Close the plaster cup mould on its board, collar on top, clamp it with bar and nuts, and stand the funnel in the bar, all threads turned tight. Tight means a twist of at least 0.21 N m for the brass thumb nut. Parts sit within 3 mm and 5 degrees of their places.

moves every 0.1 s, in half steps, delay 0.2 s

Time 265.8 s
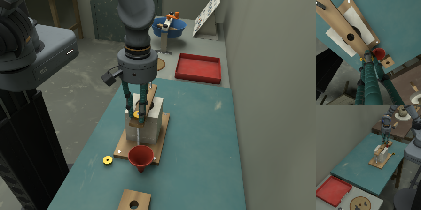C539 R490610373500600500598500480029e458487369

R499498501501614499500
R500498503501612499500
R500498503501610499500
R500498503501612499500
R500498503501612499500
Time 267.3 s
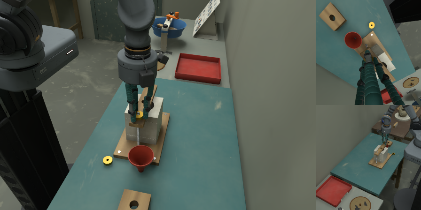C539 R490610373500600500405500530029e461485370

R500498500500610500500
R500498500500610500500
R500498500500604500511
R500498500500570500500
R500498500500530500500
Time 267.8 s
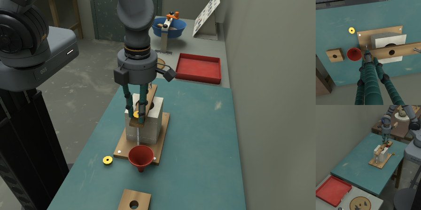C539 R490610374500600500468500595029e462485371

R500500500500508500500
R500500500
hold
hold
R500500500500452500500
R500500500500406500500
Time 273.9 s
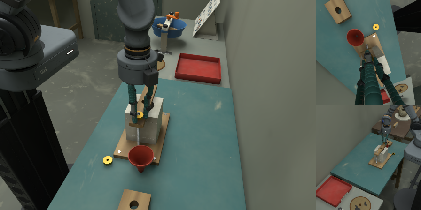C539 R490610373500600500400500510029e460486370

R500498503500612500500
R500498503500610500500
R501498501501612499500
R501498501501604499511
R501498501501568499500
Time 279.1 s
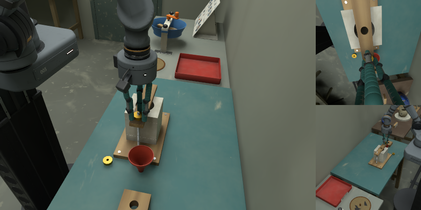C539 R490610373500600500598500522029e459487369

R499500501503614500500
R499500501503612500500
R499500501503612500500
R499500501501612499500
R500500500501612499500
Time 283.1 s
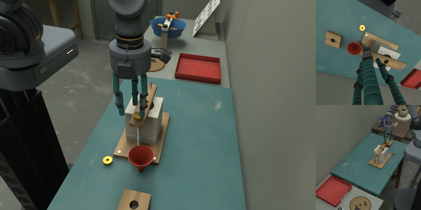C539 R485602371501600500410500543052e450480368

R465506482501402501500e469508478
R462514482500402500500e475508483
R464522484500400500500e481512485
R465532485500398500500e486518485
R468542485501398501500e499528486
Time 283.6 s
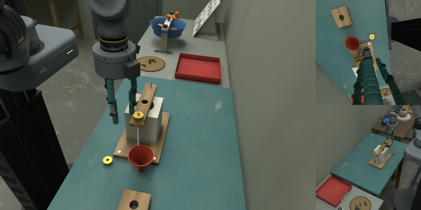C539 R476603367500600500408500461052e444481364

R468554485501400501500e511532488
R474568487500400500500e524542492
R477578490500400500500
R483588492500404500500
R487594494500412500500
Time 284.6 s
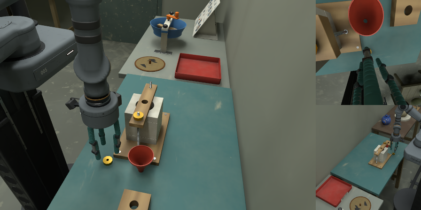C539 R465639361499600500546500411053e459507361

hold
hold
hold
R501524499499500499500e517522502
R503546497497500500500
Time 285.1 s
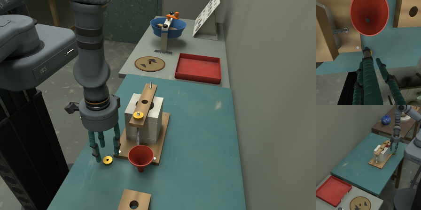C539 R465640361500600500549501413052e461508361

R501550499
R500540500500500500467
R500524500
R500510500
hold
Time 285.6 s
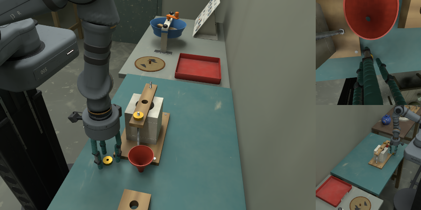C539 R465651361499600500549500413048e467519361

hold
hold
R500466500500488500500
R502432504500474500500
R506408511500458500500
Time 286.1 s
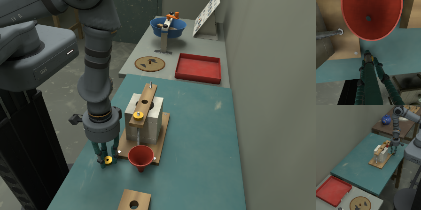C539 R465651361499600500550500413030e466516361

R511402518499446501500
R514420520499450501500
R514446523499462501500
R513458525501468501500e488460516
R510458522501468501500e468464512
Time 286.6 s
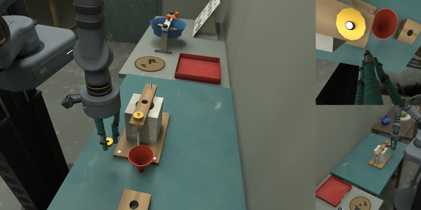C539 R467630364500600500577500437029e461497364

R514446529499458501500e453466517
R529430545497444500500e436458523
R540426563500432500500e445466523
R545430575501428501500e466474526
R547438580501426501500
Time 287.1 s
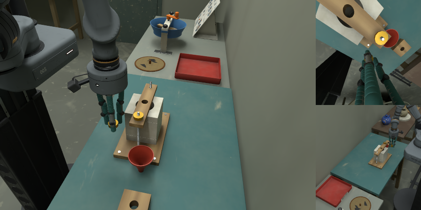C539 R473613374500600499597500477029e448485370

R551446584501424501500
R553456588501422501500
R553464588500420500500
R552474586501416499500
R548484581501414499500
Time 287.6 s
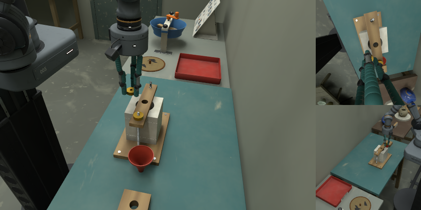C539 R485599393499600499592501539029e449482378

R541496569503418500500
R531506555501422499500
R522512538501432499500
R514514523501446499500
R509518511500458500500
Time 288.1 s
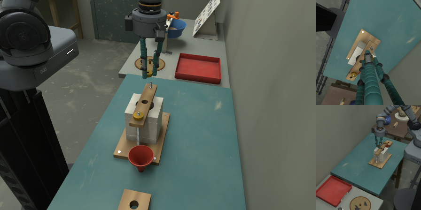C539 R497596414499600500532501595029e460485391

R503522503500468500500
R501520501501480499500
R499516501
R499508501
R500504500500500500500
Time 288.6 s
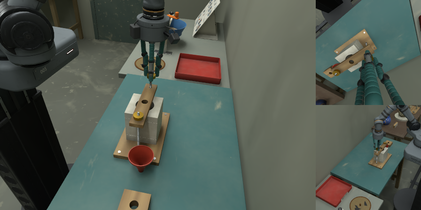C539 R499601417500600500502500600029e462488393

hold
hold
hold
R499504499
R500508497
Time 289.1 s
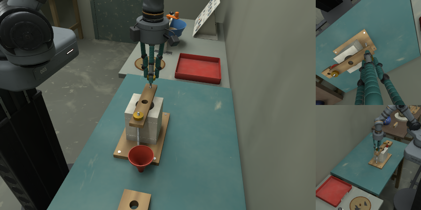C539 R498602417500600500501500600029e463488393

R500510497
R499510499
R497510500
R500514500
R500518500
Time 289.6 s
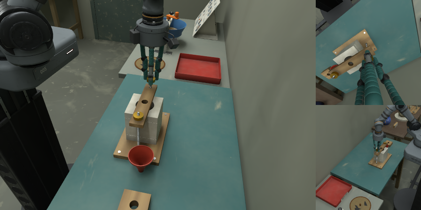C539 R498605416500600500501500600029e464489394

R500520500
R500516500
R500512500
hold
hold
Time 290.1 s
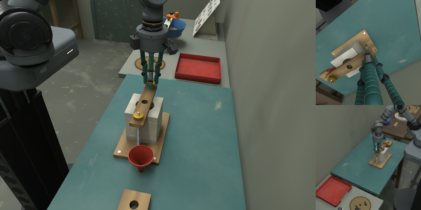C539 R498609417500600500501500600029e466491395

R499504499499546501500
R500504497500590500500
R500504497500608500500
R499504499499610501500
R499504499500610500500
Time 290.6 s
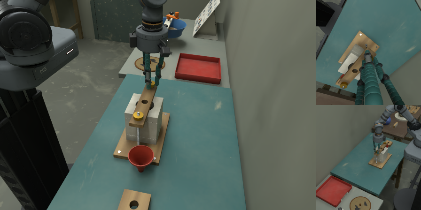C539 R498609417500600500552500586029e466491395

R499504499500610500500e499510499
R499504499499610501500
R499504499500610500500
R499504499500610500500
R499504499501610501500
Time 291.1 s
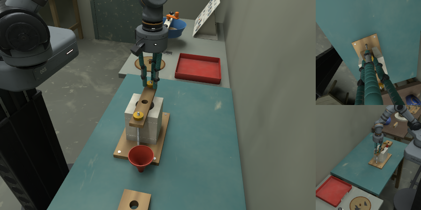C539 R498609416500600500599500511029e465492395

R499504499500610500500
R499504499500610500500
R499504499500610500500
R499502499500610500500
R499502499501612499500
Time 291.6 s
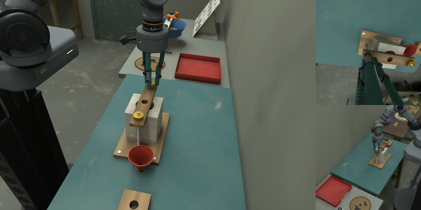C539 R498609416500600499561500421029e466492395

R499502499501610499500
R500502500500610500500e494506495
R500502500500610500500
R500502500501610499500
R500502500500610500500
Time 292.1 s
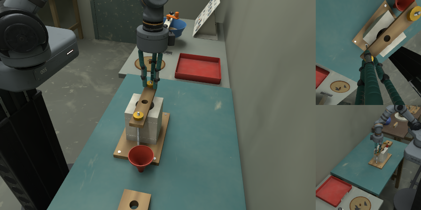C539 R498609416499600500455499411029e465493394

R500502500500610500500
R500502500499610499500
R500502500499608499500
R500502500500608500500
R500502500500608500500
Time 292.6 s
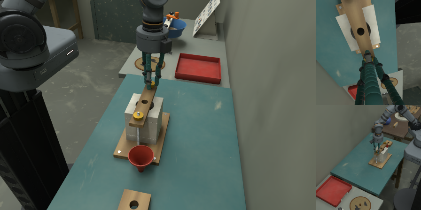C539 R498609416499600500400499493029e465494394

R500502500499610499500e494506497
R500502500499610499500
R500502500500602500511
R501502499500568500500
R501502499499530499500
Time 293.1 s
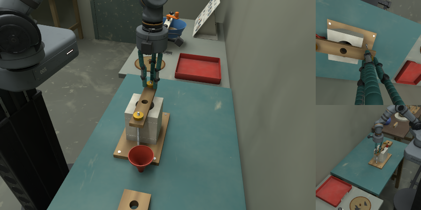C539 R498609416500600500434500575030e464494393

hold
hold
hold
hold
R500500500500454500500
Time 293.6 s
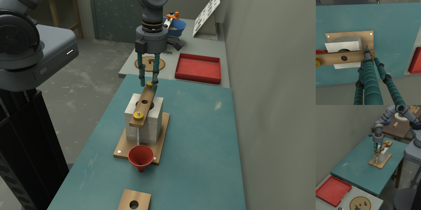C539 R498610416500600500452500588040e463495393

R500500500500408500500
R500500500500390500500
R500500500500388500500
R501500501500388500500
R500500500500388500500
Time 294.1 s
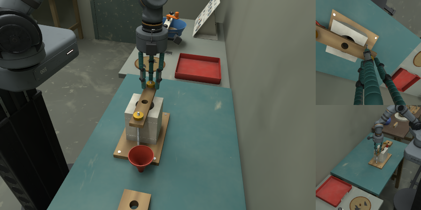C539 R498610416500600500409500540040e464494394

R500500500500390500500
R500500500499390501500e494508495
R500500500499388501500
R499498499500388500500
R500500500500390500500
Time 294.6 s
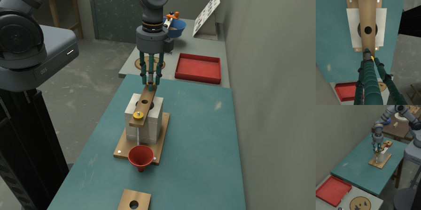C539 R498610416500600499419499441040e464494394

R501500501500390500500
R501500501500388500500
R500500500499388501500
R499500499499390501500
R500500500500390500500
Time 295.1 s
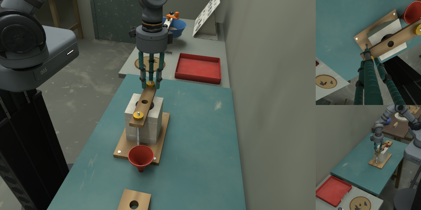C539 R498610416500600500521500402040e465493394

R500500500500388500500
R500500500499388501500e499502499
R500500500499390501500
R500500500500390500500
R500502500500388500500
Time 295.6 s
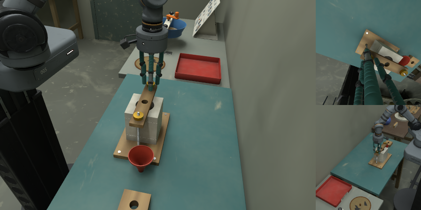C539 R498610416500600500595500469040e465493394

R500500500499388501500
R500500500499390501500
R500500500500390500500
R500500500500390500500
R500500500500388500500
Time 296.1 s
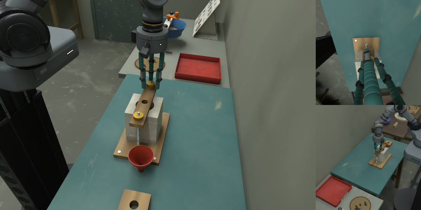C539 R498610416500600500574500567040e466492395

R500500500500388500500
R500500500500396500480
R500498500500432500500
R501498501500470500500
hold
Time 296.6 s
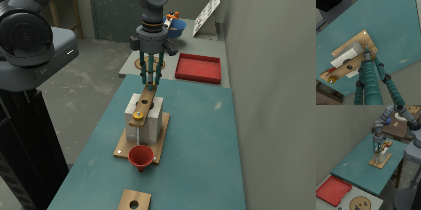C539 R498610416500600500492500600033e466492395

hold
hold
hold
R501500501500546500500e494504495
R501500501500592500500
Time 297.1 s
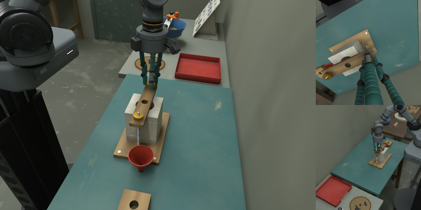C539 R498610416499600500488500599029e466492395

R501500501500610500500
R501500501500612500500
R501500501500612500500
R501500501500612500500
R500500500500610500500
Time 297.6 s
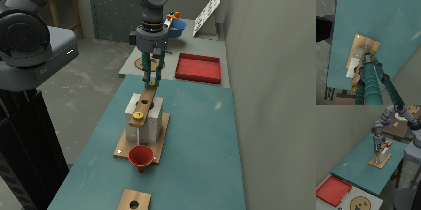C539 R498610416500600500568500574029e465492395

R500500500500610500500
R500500500500612500500
R500500500500612500500e496506496
R500500500500612500500
R500498500500612500500
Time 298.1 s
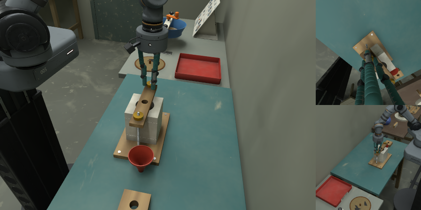C539 R498610417500600500595500469029e465493394

R500498500500612500500
R500498500500612500500
R500498500500612500500
R500498500500610500500
R500498500500610500500
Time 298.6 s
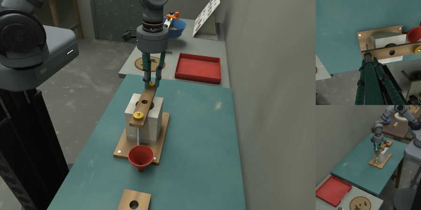C539 R498610417500600500530500405029e465493394

R500498500500612500500e493504493
R500498500500612500500
R500498500500612500500
R499498501500612500500
R499498501500610500500
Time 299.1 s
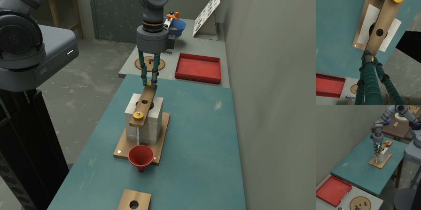C539 R499610416499600500425499434029e464495394

R499498501500610500500
R499498501500612500500
R499498501500612500500
R499498501500610500500
R499498501500610500500
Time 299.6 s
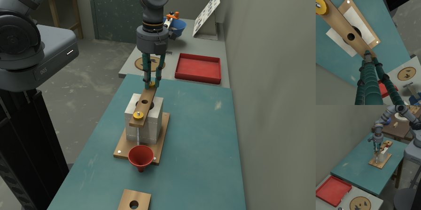C539 R498610416499600500405500532029e464495393

R499498501500604500511
R500498503500570500500e491508498
R500498503500530500500
R499500499500508500500
hold
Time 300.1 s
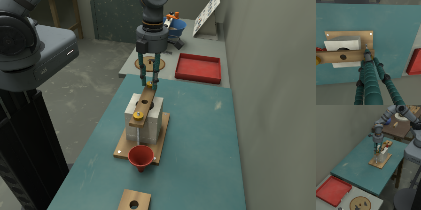C539 R498609417500600500451500587041e462496393

hold
hold
hold
hold
R501500499500454500500
R501500499500408500500
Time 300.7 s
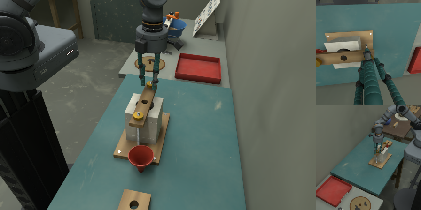C539 R498609417500600500452500587040e462496392

R500500500500390500500
R500500500500388500500
R500500500499388499500
R500500500499388499500
R500500500499390501500
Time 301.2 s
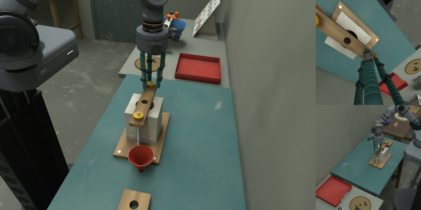C539 R498610416500600500402500520040e463495393

R500500500499390501500
R500500500500388500500
R500500500500388500500
R500500500500388500500e500502497
R500500500500390500500
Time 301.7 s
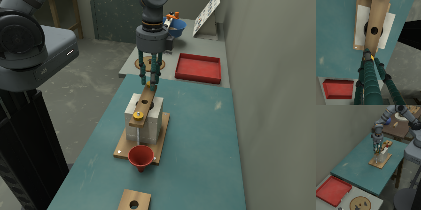C539 R498610416500600500434500425040e464494394

R499500499499390501500
R500500500499390501500
R501500501500390503500
R500500500501388501500
R500500500500388500500
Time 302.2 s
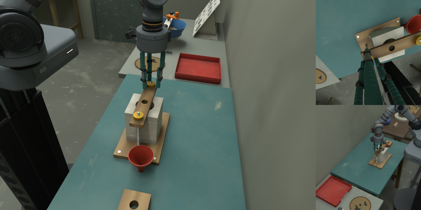C539 R498610416499600500541500409040e465493394

R500500500500390500500
R500500500500390500500e499502499
R500500500500388500500
R500498500500388500500
R500498500500388500500
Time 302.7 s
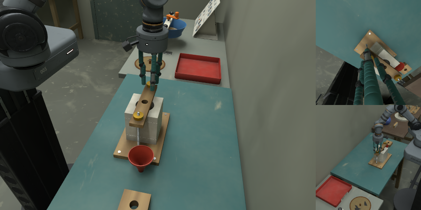C539 R498610416500600500600500490040e465493394

R500500500500390500500
R500502500497390500500
R500500500499390499500
R500500500500388500500
R500500500500388500500
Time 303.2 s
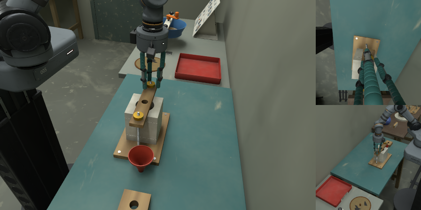C539 R498610416500600500567500575040e466492395

R500500500500396500480
R500502500500432500500
R501504499499470501500
hold
hold
